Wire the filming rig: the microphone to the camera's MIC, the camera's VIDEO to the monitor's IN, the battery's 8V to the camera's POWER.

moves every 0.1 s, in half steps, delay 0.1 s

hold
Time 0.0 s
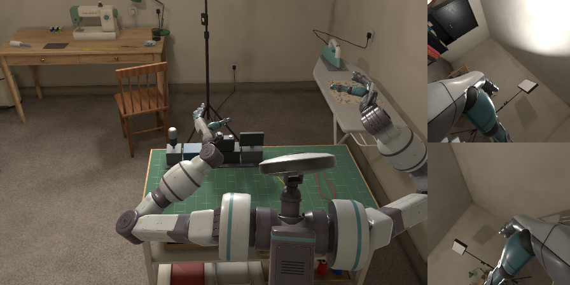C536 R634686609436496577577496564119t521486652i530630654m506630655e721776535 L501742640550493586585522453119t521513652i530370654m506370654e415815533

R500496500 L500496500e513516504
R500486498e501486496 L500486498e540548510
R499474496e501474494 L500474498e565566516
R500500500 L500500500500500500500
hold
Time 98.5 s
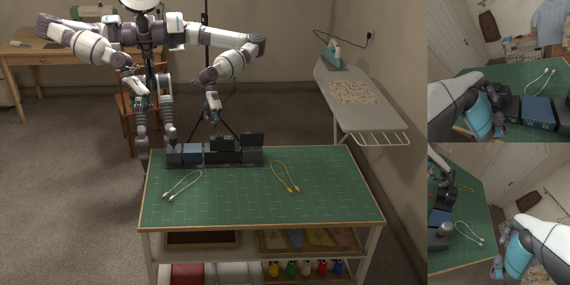C536 R412744648488596475579494439016t524533633i526583635m509555593e297667724 L495785687483597485445503584015t524467633i526417635m509446593e563724808

Le499470494
hold
L500500500
hold
hold
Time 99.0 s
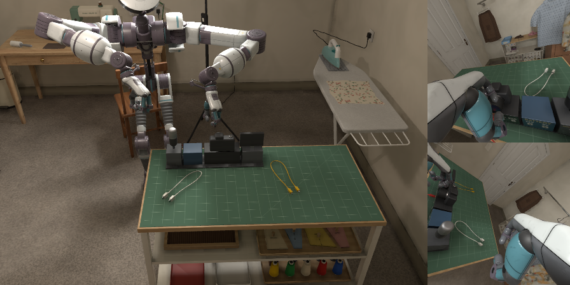C536 R412744648488596475579494439016t524533633i526583635m509555593e297666725 L495785687483597485445503584015t524467633i526417635m509446593e563719807

hold
B501501499
B502504498
B505508496
B508513494
B510518491
B513523489
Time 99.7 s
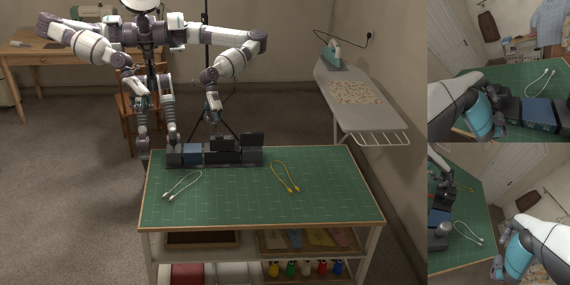C536 R413744646488596475578494438016t524533633i526583635m509555593e299666724 L496784685483597485446503584015t524467633i526417635m509446593e565719804

B515527487
B517530486
B519532484
R502500500 B521535483
B522537481
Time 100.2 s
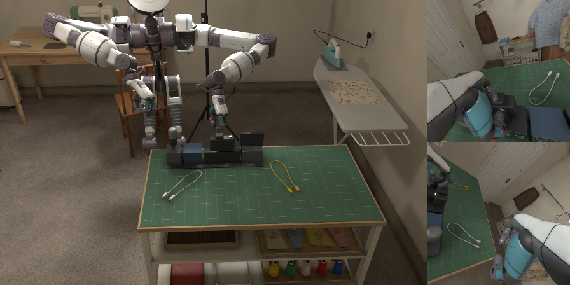C536 R418744639486596476575494435016t524533633i526583635m509555593e308666723 L504785674482597486450503587015t524467633i526417635m509446593e578719790

B523539481
B523539480
B524540480
B524540480
B523539481
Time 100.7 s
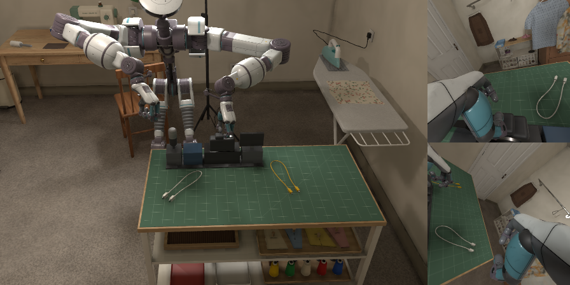C536 R425744629485596477571494430016t524533633i526583635m509555593e320666719 L512785657481597488456503590015t524467633i526417635m509446593e594719768

B522537481
B521536482
B520534483
B518531485
B516527487
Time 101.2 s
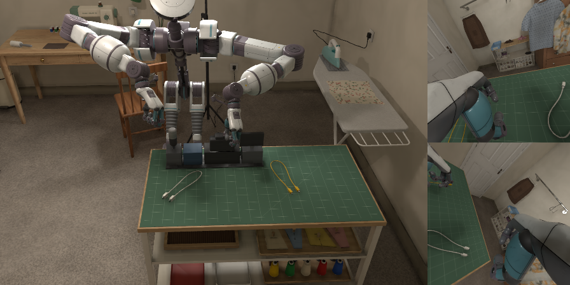C536 R431744618483596478566494425016t524533633i526583635m509555593e332666715 L520785641480597489462503592015t524467633i526417635m509446593e609719746

B514524488
B511520490
B509516492
B506511495
B504506497
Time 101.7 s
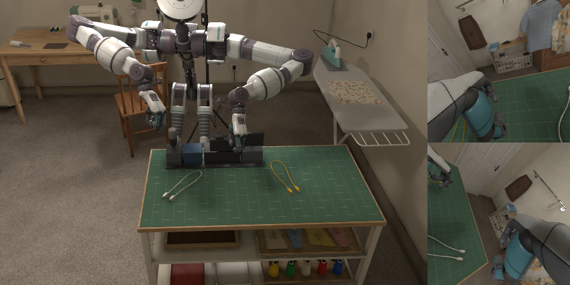C536 R434744611482596479563495422016t524533633i526583635m509555593e339666712 L524785630480597490466503594015t524467633i526417635m509446593e617719732

hold
hold
hold
hold
hold
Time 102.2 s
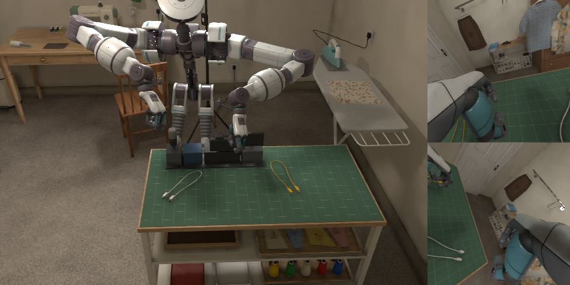C536 R434744610482596479562494422016t524533633i526583635m509555593e340666712 L524785629480597490466503594015t524467633i526417635m509446593e618719730

hold
hold
hold
R491500497502508498500 L491500497500506498500
R485502494503516495500 L485500492501514496500
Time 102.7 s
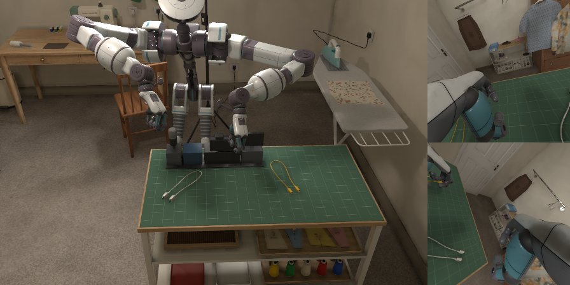C536 R434744610482596479562494422016t524533633i526583635m509555593e340666712 L524785629480597490466503594015t524467633i526417635m509446593e618719730

R478504491503524495500 L476502485501520494500
R474506490503530495500 L471502482501524492500
R470506488505536493500 L465504481501530492500
R468506487505540491500 L463502479501532492500
R466506487505540491500e506494499 L461502480500532490500
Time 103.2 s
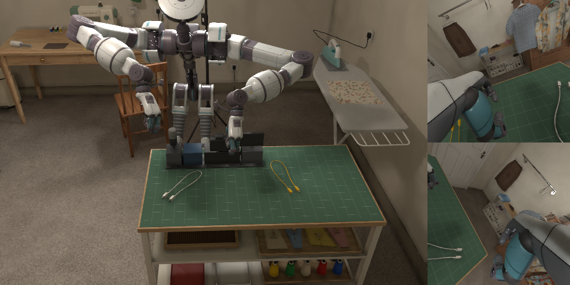C536 R430745609483597485547495412016t524533633i526583635m509555593e340666712 L519785626483598493481504598015t524467633i526417635m509446593e615719725

R464506487503540491500e504492501 L461502480499534490500
R464506487503540491500e502494502 L461502480499534490500
R464506487502542490500e502498500 L461502480499534492500
R464506487500542490500 L461502480499532492500
R464508487500540490500 L461504482497532490500e477492469
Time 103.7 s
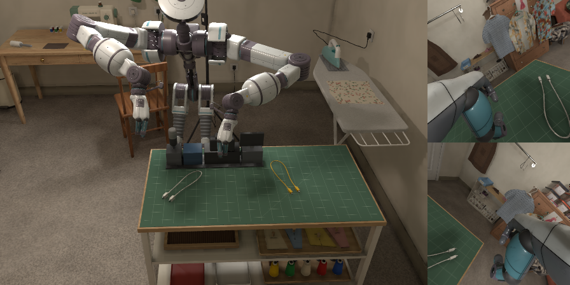C536 R420746606489599495508496400016t524533633i526583635m509555593e341665711 L508786621492600497514504599015t524467633i526417635m509446593e609719717

R464506487499540492500 L461502480495532491500e475490467
R464506489499540492500 L461502482497534492500
R464508489499540490500 L463502481497534492500
R464506489499540490500 L461502482495534493500
R464508489497542490500e507498495 L461504482493532493500
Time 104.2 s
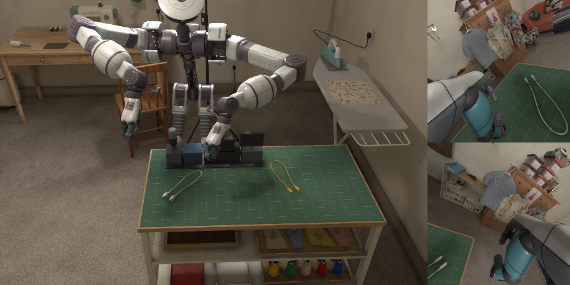C536 R412748603495600497476496403016t524533633i526583635m509555593e341666711 L499787616498600496540504592015t524467633i526417635m509446593e603717709

R466508491497542492500 L461504482493532493500
R468508491495540493500 L463502481493532493500
R469512493495540493500 L461504482493534493500
R471514492495540493500 L461502482493534493500
R473514492495540493500 L461502482493532495500
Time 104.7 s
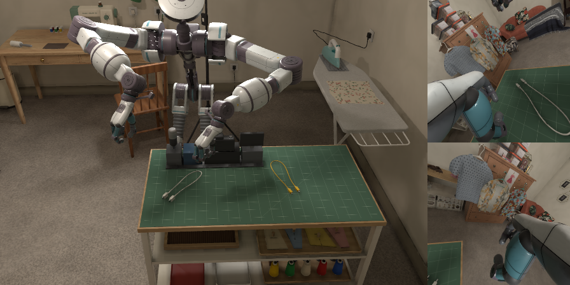C536 R403750600503600494440497420016t524533633i526583635m509555593e342667709 L489787611504599489567505574015t524467633i526417635m509446593e596717702

R475518494493540493500 L463504481491532495500e472494474
R477518493491540493500 L463504481491532495500
R479522495491540495500e518506485 L463502483491534495500
R481522497491540495500e522506483 L463502483491534495500
R486524498491540495500e525510478 L463502481491534497500
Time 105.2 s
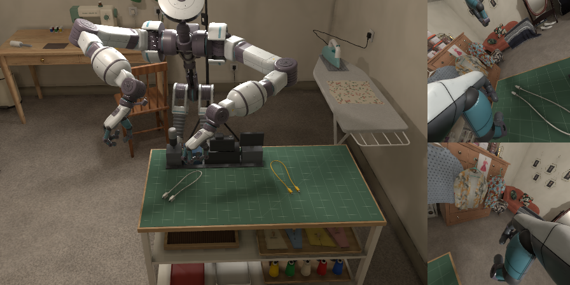C536 R396755598507599485415498447016t524533633i526583635m509555593e345670706 L479788606505598481586505551015t524467633i526417635m509446593e589716695

R488526498491542495500 L463502481490532498500
R490530498491542497500 L463504481490532498500
R492534499491540497500 L465510483491532497500
R494534499490540500500 L467508483492534499500
R496536499490540500500 L469510484490534500500
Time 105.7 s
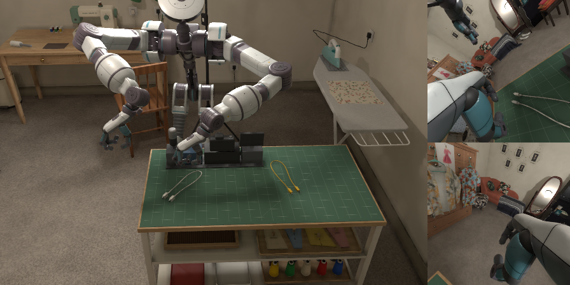C536 R393761597504597476403498477016t524533633i526583635m509555593e350673701 L470789602502596473596506526015t524467633i526417635m509446593e581719689

R498538500490540500500 L472514486490534500500
R498536500490540500500 L474516486490532501500e474528486
R498538500490540501500 L474518486490532501500
R500538498490540501500 L474520488488534502500
R500538498490542503500e544530471 L478524487488534502500
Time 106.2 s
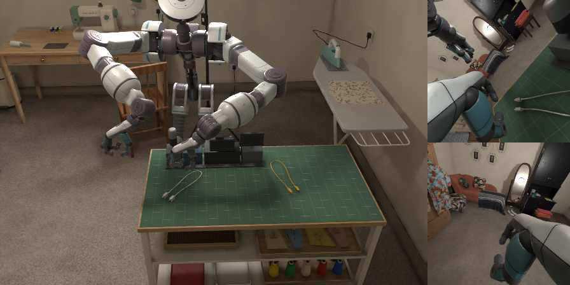C536 R392771597494594467401499516016t524533633i526583635m509555593e358680695 L462792597492593465600506494015t524467633i526417635m509446593e574727685

R498538498490542503500 L480526489490532503500
R500536500491540505500 L482530489490532503500e468538489
R500534498491540505500 L482528489490534503500
R500540498491540505500 L484536490490534503500
R498550498493538505500 L485546492492530503500
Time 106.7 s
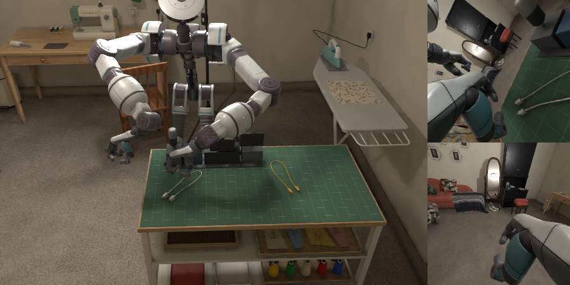C536 R391779596478590463413499550016t524533633i526583635m509555593e368689688 L456798594478589461593507464015t524467633i526417635m509446593e567737683

R495554497495528505500 L482556487494522503500
R495558495496516503500 L478564485496512501500e456536490
R491560497 L478566489498504500500e462532492
R494550499 L480554491e471524494
R496536501 L487540496
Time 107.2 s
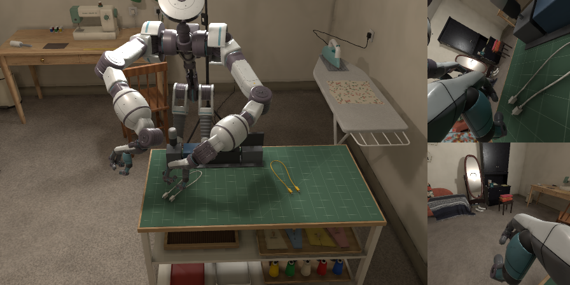C536 R389794596468588465426499567016t524533633i526583635m509555593e376702683 L451813591469587461585507448015t524467633i526417635m509446593e556748680

R498522500 L491526497
R498510500 L495512497
hold
hold
hold
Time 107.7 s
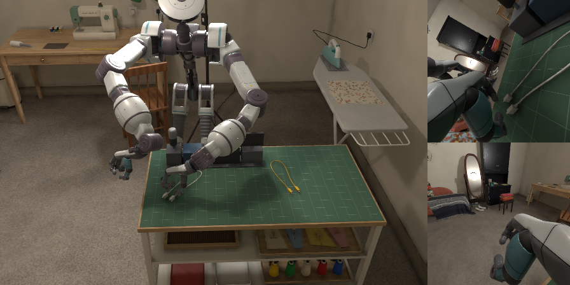C536 R388799596468588465426500567016t524533633i526583635m509555593e376705683 L449819590469587461585507448015t524467633i526417635m509446593e553751680

L520510487500498500500
L536522472
L543530465502496500500
L536530468500496500500
L525532478e488510500
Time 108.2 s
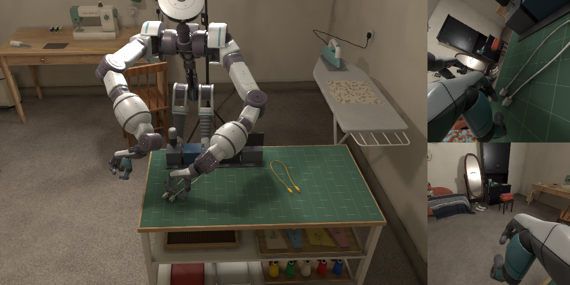C536 R388799596468588465426500567016t524533633i526583635m509555593e376705683 L454823586470587461586507450015t524467633i526417635m509446593e552753680

L511534492e488510500
L496524503e492508499
L487514508
L481502511
L482502513
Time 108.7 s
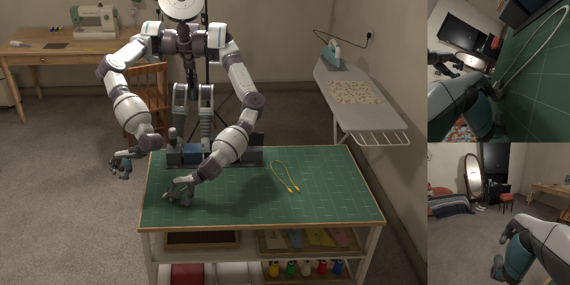C536 R388799596468588465426500567016t524533633i526583635m509555593e376705683 L457829583470587460587507451015t524467633i526418635m509446593e549756681

L482506513
L481508511
L481500509500500500500
L483498511
L480498513
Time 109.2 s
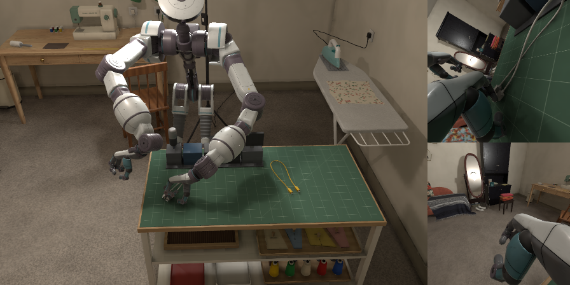C536 R388799596468588465426500567016t524533633i526583635m509555593e376705683 L452829586471587461587507451015t524467633i526417635m509446593e549756681

L478500515
L478500513
L480500513e502494498
L480504513
L482504513
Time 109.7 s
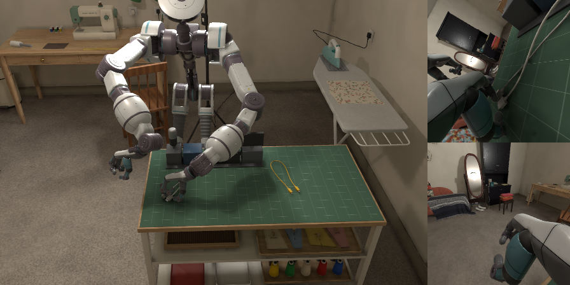C536 R388799596468588465426500567016t524533633i526583635m509555593e376705683 L447828590470587461587507451015t524467633i526417635m509446593e549756681

L485492508
R500500500 L491480507
L501470510
L508466513
L512462514
